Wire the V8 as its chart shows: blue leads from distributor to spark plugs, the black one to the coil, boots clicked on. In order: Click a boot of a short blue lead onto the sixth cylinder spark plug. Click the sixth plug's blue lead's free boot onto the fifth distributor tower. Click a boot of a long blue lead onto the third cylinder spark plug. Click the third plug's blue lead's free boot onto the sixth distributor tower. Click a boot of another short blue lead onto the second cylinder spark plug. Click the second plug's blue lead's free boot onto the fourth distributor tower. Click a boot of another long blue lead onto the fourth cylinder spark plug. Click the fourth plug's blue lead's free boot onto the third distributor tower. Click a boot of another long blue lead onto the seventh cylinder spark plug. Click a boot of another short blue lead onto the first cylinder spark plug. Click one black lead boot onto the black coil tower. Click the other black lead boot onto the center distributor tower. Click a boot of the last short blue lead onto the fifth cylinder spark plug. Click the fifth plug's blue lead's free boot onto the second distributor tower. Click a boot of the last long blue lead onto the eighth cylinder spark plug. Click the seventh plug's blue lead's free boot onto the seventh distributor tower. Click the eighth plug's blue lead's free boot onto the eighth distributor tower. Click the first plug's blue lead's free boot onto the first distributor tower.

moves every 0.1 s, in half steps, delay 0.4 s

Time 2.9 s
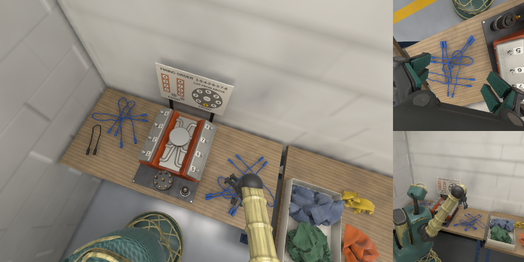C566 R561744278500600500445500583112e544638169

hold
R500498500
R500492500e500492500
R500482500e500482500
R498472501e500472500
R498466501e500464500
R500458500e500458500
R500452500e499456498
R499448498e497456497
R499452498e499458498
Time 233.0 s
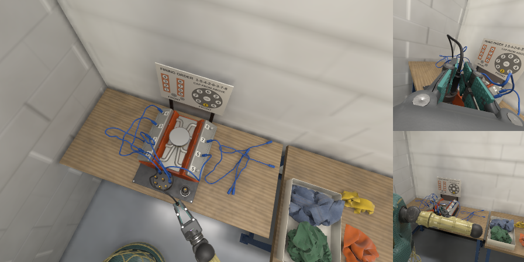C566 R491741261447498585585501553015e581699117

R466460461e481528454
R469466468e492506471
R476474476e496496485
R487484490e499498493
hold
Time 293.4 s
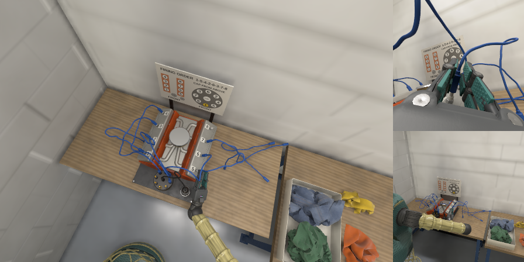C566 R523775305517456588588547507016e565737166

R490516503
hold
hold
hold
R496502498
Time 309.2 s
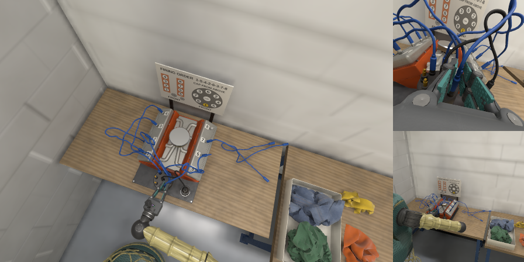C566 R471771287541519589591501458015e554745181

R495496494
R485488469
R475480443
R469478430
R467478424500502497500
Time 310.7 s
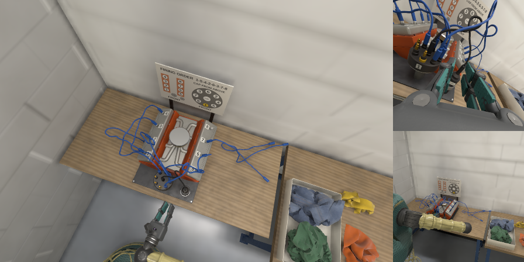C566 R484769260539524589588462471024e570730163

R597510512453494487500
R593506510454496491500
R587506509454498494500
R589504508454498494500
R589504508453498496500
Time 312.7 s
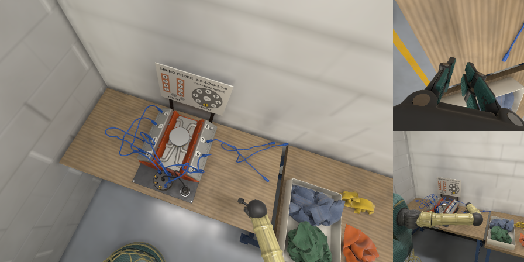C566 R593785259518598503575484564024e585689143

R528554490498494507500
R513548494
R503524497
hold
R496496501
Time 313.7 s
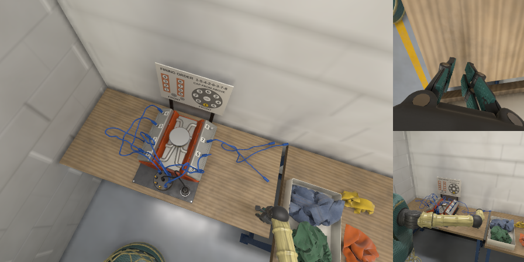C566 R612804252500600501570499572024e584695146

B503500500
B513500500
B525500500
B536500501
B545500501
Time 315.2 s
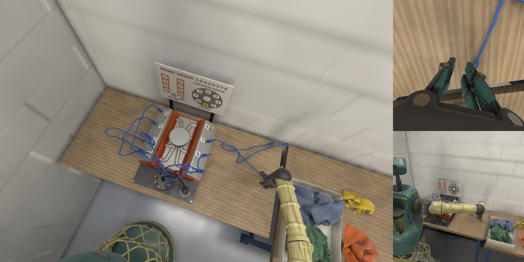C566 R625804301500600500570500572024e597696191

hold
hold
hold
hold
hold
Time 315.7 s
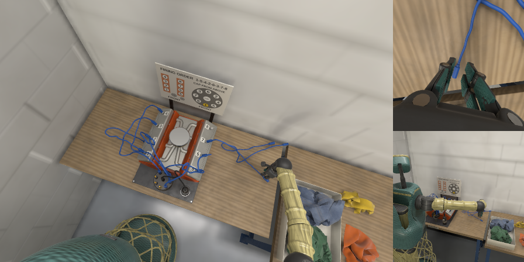C566 R628804312500600500569500572024e601696205

hold
hold
hold
hold
R501518502500500500506
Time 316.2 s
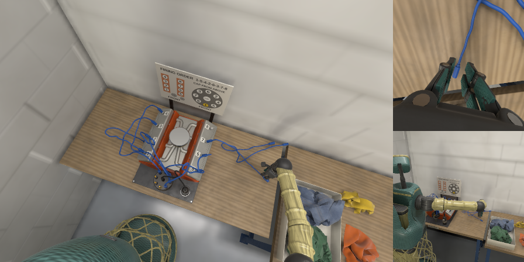C566 R628804312500600500569500572024e601696205

R504538502
R506552501
R504556502
R503550500
R502538499
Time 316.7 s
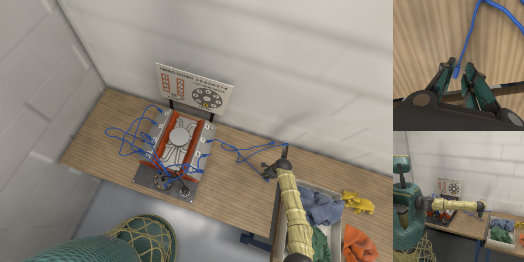C566 R629808312500600500569500572030e600697207

R497524500
R497514500
R499508498
R499506498
hold
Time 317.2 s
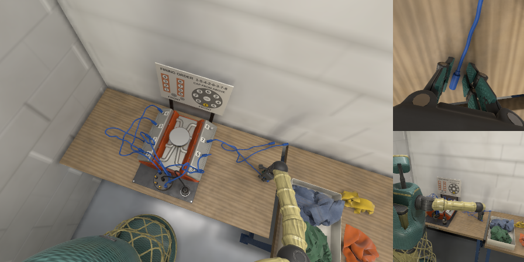C566 R630820312500600500569500572030e598702212

hold
R499506498500500500470
hold
R500506500
R501506502500500500500
hold
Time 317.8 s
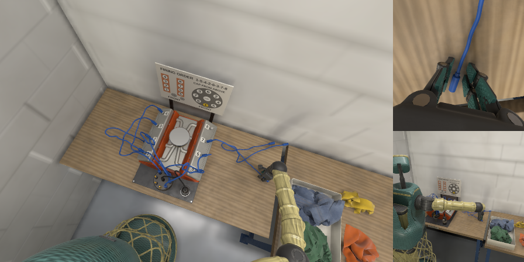C566 R630821312500600500569500572030e598703212

hold
R501476502
R498446501
R497420503501504502500
R489410506501512502500e510472471
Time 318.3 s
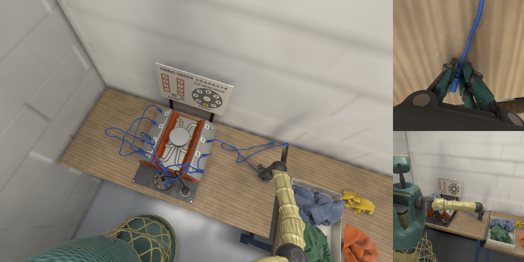C566 R629821312500600499570501572015e598703213

R479406519501526504500
R470410532502538509500
R461416544500546510500
R455424546499550511500
R454430548498552510500
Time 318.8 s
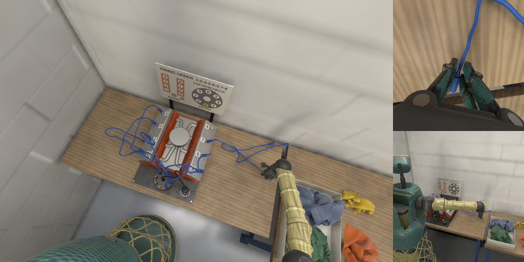C566 R629804313499600501574500567015e600695206

R454436548498552510500
R449440549496552508500
R451444547496550508500
R451448547497550505500e494494531
R450452546495548504500e492496532
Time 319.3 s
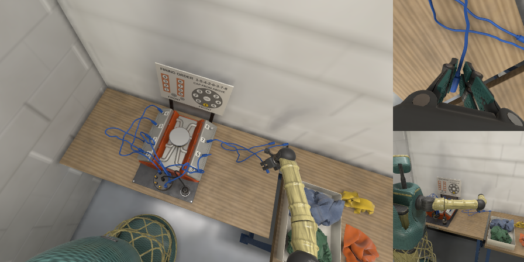C566 R620785323492600503594507533015e600690209

R448454544493548501500
R448454544492548499500
R441456545489546496500
R435456547489544493500
R431458548490542490500
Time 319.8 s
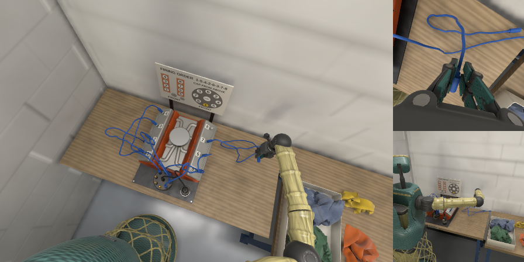C566 R606770337488599504598512485015e599687217

R430460547489542486500
R428466545491542482500e474482560
R427470543495540478500e473488558
R429476542501536473500
R429480542508532468500
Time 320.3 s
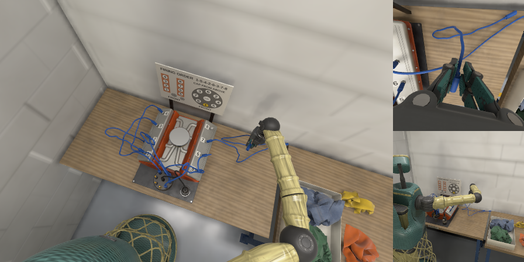C566 R589757351495600497581503442015e594681235

R433488538515528465500
R441492535521526462500
R450496530528522462500
R457502527531518459500
R462504523534518460500
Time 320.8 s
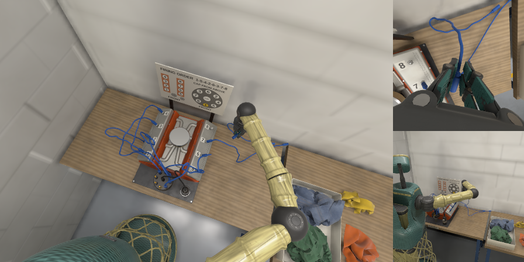C566 R570751362518598496555487418015e586676249

R465506520534518460500
R468510521535518461500e471518541
R469514520535518461500
R473518517537518463500
R474522516534518465500
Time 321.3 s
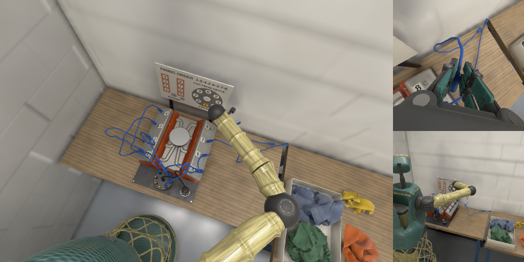C566 R560751370550586512535493407015e582674257

R479530515530518470500
R480536514524516476500
R484544513516510485500
R486546511
R492530506502502499500
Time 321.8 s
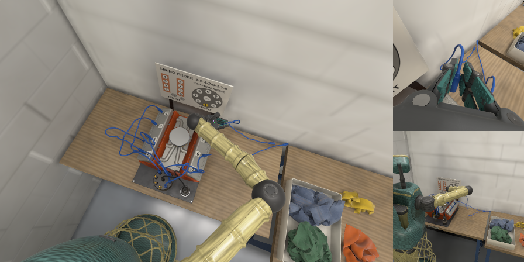C566 R552756375580554525519517403015e570682271

hold
R499500498
hold
hold
hold
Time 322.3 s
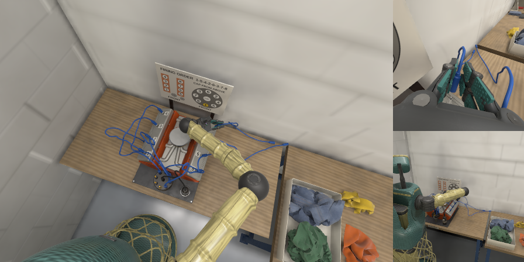C566 R548766378587544524514525404015e564689277

hold
hold
hold
R494502499502500499500
R494506499
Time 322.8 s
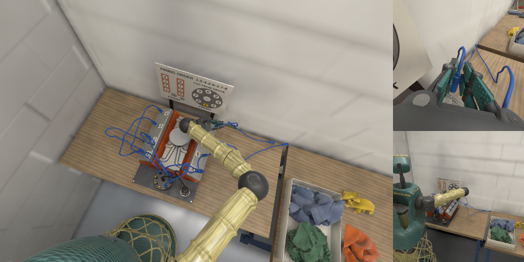C566 R548766378587544524514525404015e564689277

R492510499500500497500
R493508501
R492508499502502499500
R494508499
R494508499502500499500
R494508499
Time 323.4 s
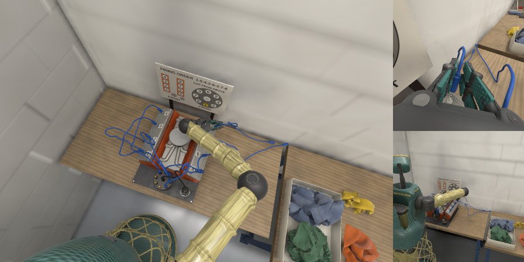C566 R547767378587543524514525404015e563690278

R493510501
R494510502
R494510502
R493510501
R493508501
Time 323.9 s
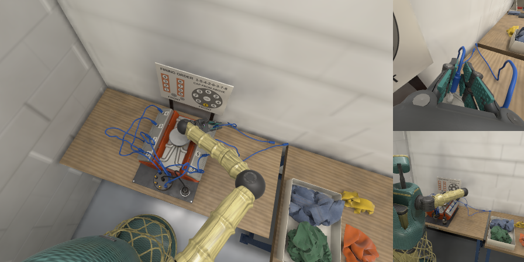C566 R546770378587542524514526404015e562692279

R491510502
R491510502
R491512502
R491512502
R490516503
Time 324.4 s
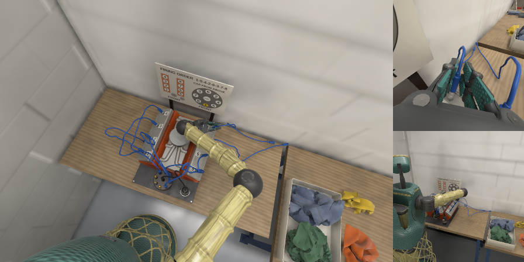C566 R545772379588542524514526404015e560693280

R487518503
hold
hold
hold
R496504501
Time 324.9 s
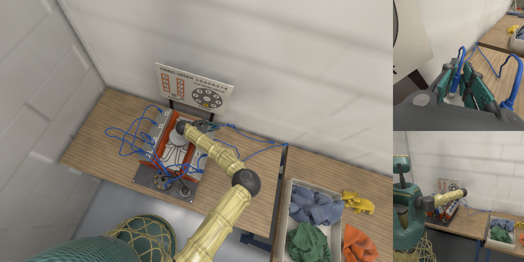C566 R543774379588541524514526404015e559695281

R500498500
R500496500
hold
hold
R497496500500500500510
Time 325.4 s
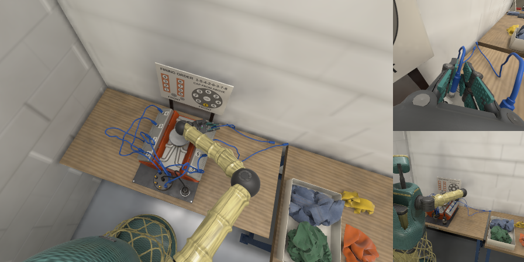C566 R543774379588541524514526404015e559695281

hold
hold
hold
R491490495
R476472489
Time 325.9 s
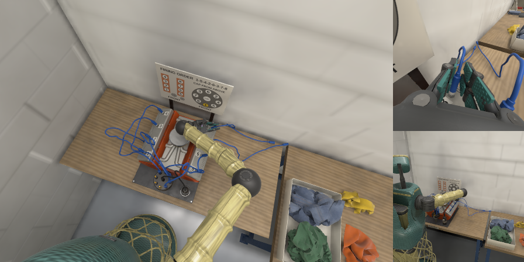C566 R543774379587542524514525404025e560694281

R464454481500498503500
R463442476495494507500
R486440470490486513500
R526442466485476517500
R568452460482470519500
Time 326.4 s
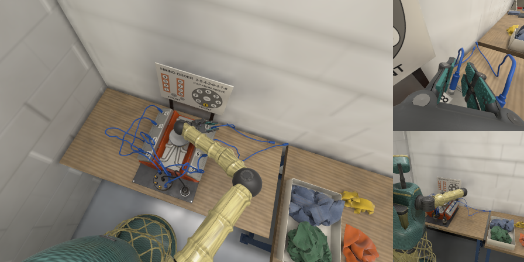C566 R539768377587543525515526404026e561691281

R595466459482470519500
R609486463482472519500
R613506468481476521500e573488384
R614522469481482521500
R615534471481486518500
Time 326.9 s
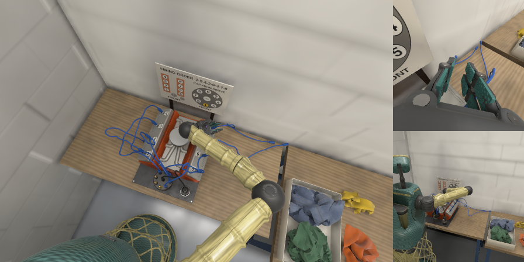C566 R546755368575557534530518406026e574680267

R611542475482488519500
R608552477482492519500
R603558478482494519500
R602566479482496519500e512522467
R597570480485498520500
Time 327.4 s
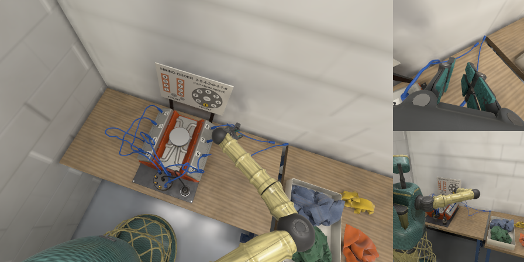C566 R579762359554577534545508411026e593676235

R590576481485498520500
R581576486485498520500
R569578490485498517500
R556572496489498514500
R543568499490498513500
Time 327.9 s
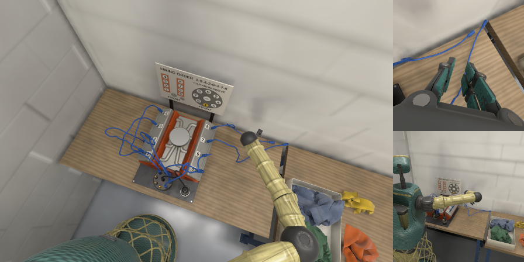C566 R604778354539589524546503412026e596681229

R528562500492498509500
R518554503
R507538505
R501516502500500500500
hold
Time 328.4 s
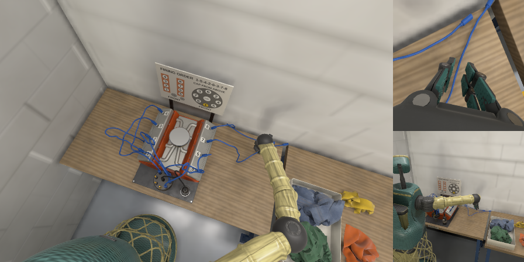C566 R621800352523597512548500412025e592692238

hold
hold
R497498500
R498502501500500500505
R505524503
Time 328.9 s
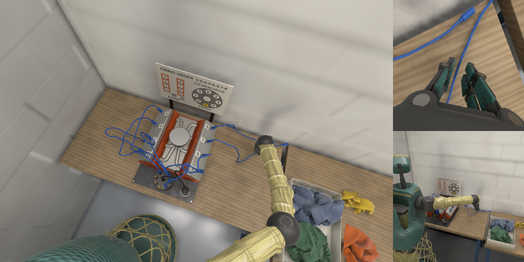C566 R623806353522597512548500412025e590695240

R509548505e484534515
R512558506e481542518
R512552508
R507534505
R503514503
R500506500
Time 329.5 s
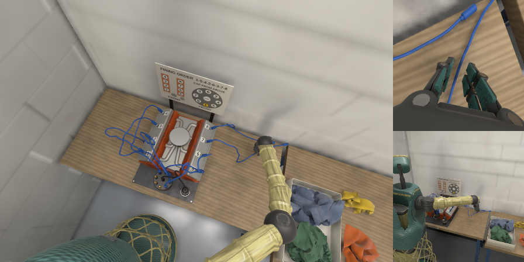C566 R623811353522597512548500412030e588698242

R500504500
hold
hold
R500502500502500499490
R500502500502500499490
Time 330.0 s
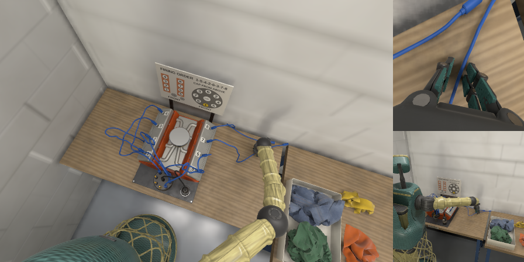C566 R626819354522597512548500412031e585704246

R498502501500500500475
R498502501
hold
R500500500502500499500
hold
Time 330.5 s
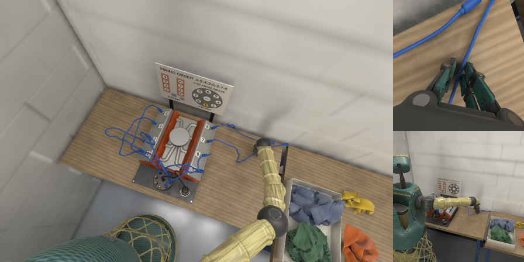C566 R626819354523597512548500412017e585704246

hold
R493480495
R486458486
R477446472
R467448460
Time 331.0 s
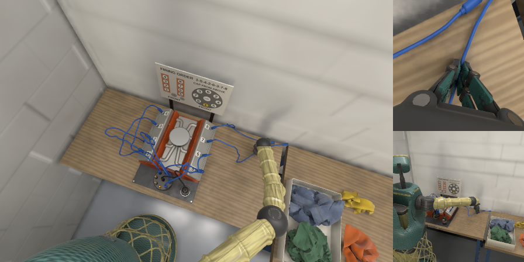C566 R626820354523597512548500412006e585704246

R456456448
R446466436
R437478419
R429488409e530482416
R426500405e524494419
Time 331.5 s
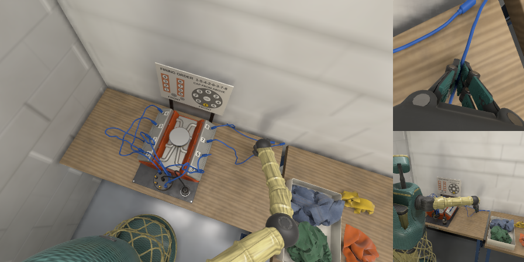C566 R621810349523596513548500412006e591696237

R427514407
R432524416
R438530424
R449536433
R459542446
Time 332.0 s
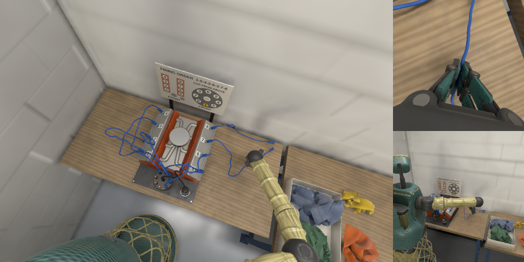C566 R602805325524596513548500412006e600689212

R471544461
R483540475
R491524489
hold
hold
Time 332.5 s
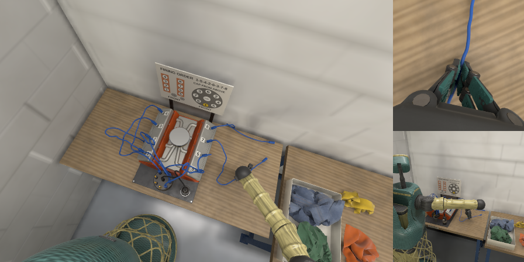C566 R588815307523596513548500412006e601691205

hold
hold
R500500500500500500518
hold
hold
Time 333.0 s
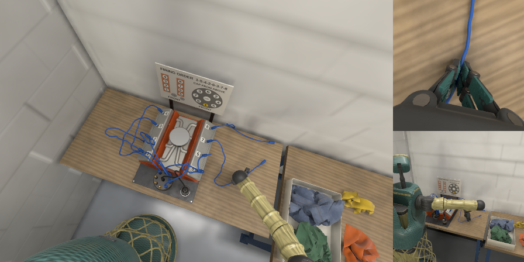C566 R587819305523597512548500412006e601692205

hold
R496486498
R489458493
R484436493497496500500e508480468
R487426493493492498500
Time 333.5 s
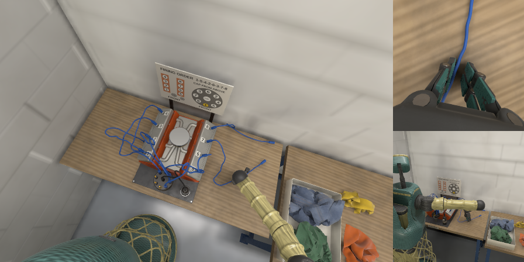C566 R587819305523597512548500412024e601692205

R496430501486484496500
R509440511477472493500
R521450519470464491500
R527454524467462491500
R529456523467458491500
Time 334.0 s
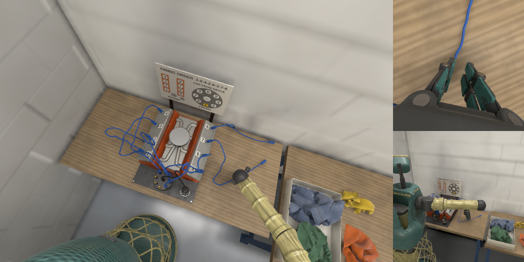C566 R584805304523597510552497415024e602687200

R532458523467456491500
R536462525470454491500e491490540
R535468528474452493500
R539474525479452496500
R539476525482452499500
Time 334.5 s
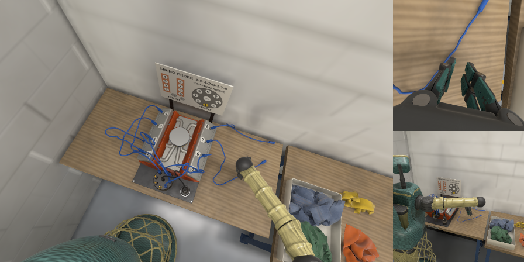C566 R591793309530595493577472442024e601681210

R537480524486450501500
R534484524489450506500
R535490521491450508500
R534492519493450508500
R531494519495452509500
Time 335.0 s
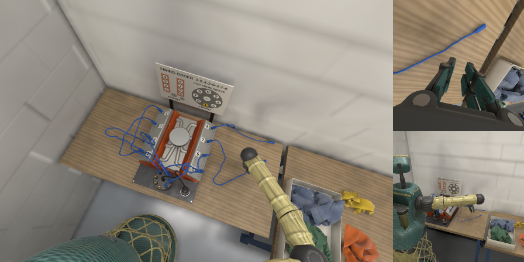C566 R602785316536592489592462489024e600678216

R528496519495452509500
R524500517496452511500
R523502515498452510500e504508486
R523502512496454508500e502510490
R522502511495454509500
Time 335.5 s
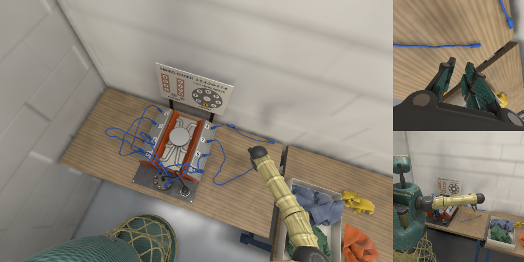C566 R610783321533595497590470530024e600677214

R520502512495454509500
R516504510495454507500
R515506509495454507500
R516506507495454507500
R516506507495454507500
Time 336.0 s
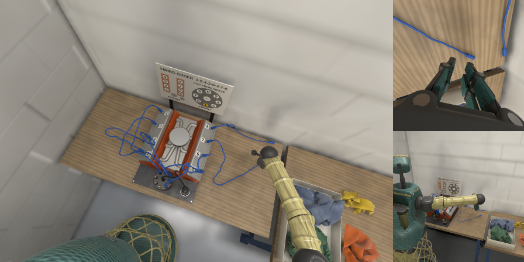C566 R617784325522597505571480568024e601678212

R513506507494454505500
R512506508495454504500
R512506508495452504500
R512510506493452503500
R512512506493452503500
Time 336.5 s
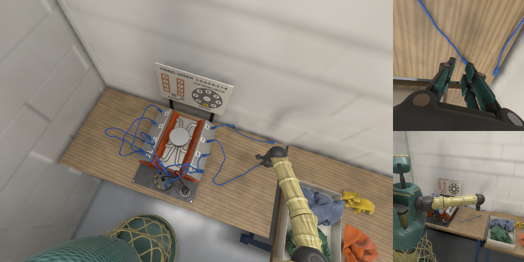C566 R622786327511599508532489594024e600679214

R512512506494452502500
R512514506494450502500e494518521
R511516504494452502500e494524521
R508518504494454502500e492516522
R507524505494458499500e491516528
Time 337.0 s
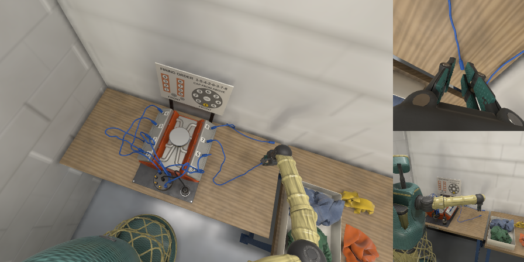C566 R626789329504600506493495600024e599681219

R507530505496464498500
R504538502497474500500
R501546502498486501500
R500540500
R499520498
